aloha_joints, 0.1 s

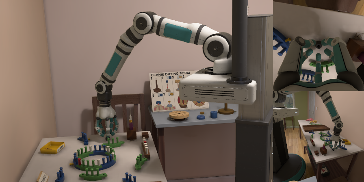R joints 1 66 80 -1 34 -165, 660 -11 727, 0 -1 -100, -97 26 0, 38, tips 0 -27 146, 25 -9 146, 16 22 146, -16 22 146, -25 -8 146. Torso joints 714. Base. Camera -321 1466 1339, 46 -86 -22, -88 -46 -5
[0.016, 1.146, 1.395, -0.010, 0.598, -2.887, 0.24, 0.000, -0.027, 0.146, 0.025, -0.009, 0.146, 0.016, 0.022, 0.146, -0.016, 0.022, 0.146, -0.025, -0.008, 0.146, 0.714, 0.000, 0.000, 0.000]

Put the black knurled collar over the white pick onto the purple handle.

[0.017, 1.176, 1.376, -0.010, 0.588, -2.887, 0.24, 0.000, -0.027, 0.146, 0.026, -0.009, 0.146, 0.016, 0.021, 0.146, -0.016, 0.022, 0.146, -0.025, -0.008, 0.146, 0.714, 0.000, 0.000, 0.000]
